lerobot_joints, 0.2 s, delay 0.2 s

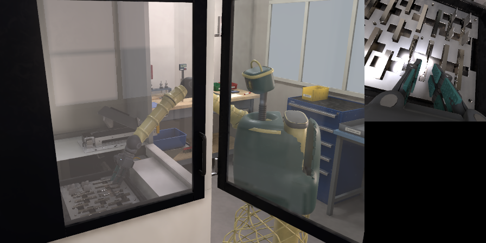R joints 129 -8 38 86 133 24 26, 833 249 109, 38 31 -87, 63 -78 0, 27. Torso joints 543. Base. Camera 133 1835 961, 19 -94 -29, -98 -20 -1
{"j1.pos": 129.2, "j2.pos": -8.1, "j3.pos": 38.4, "j4.pos": 85.5, "j5.pos": 133.1, "j6.pos": 24.2, "j7.pos": 25.8, "grip.pos": 24, "t1.pos": 543.3, "forward.pos": 0.0, "left.pos": 0.0, "turn_left.pos": 0.0}

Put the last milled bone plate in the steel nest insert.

{"j1.pos": 135.1, "j2.pos": -7.8, "j3.pos": 41.2, "j4.pos": 88.9, "j5.pos": 135.5, "j6.pos": 26.6, "j7.pos": 27.1, "grip.pos": 65, "t1.pos": 542.3, "forward.pos": 0.0, "left.pos": 0.0, "turn_left.pos": 0.0}
